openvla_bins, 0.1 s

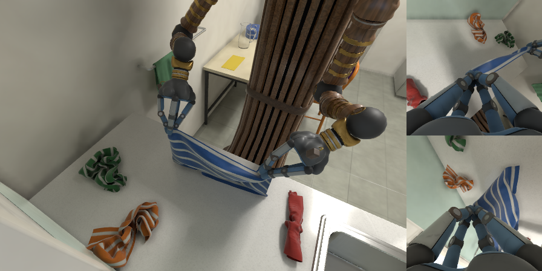R -115 -24 752, -17 98 14, 98 16 7, 0, tips 0 -11 182, 10 1 184, -2 7 182, -12 -5 182. L 196 110 634, -76 50 41, -65 -58 -49, 0, tips 0 8 180, 9 -1 183, -5 -10 183, -13 1 184. Camera 1701, 0 -67 -75

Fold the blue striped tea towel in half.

124 137 127 130 129 127 0 128 128 128 128 128 128 128 128 128 128 128 128 124 137 127 130 128 127 0 128 128 128 128 128 128 128 128 128 128 128 128
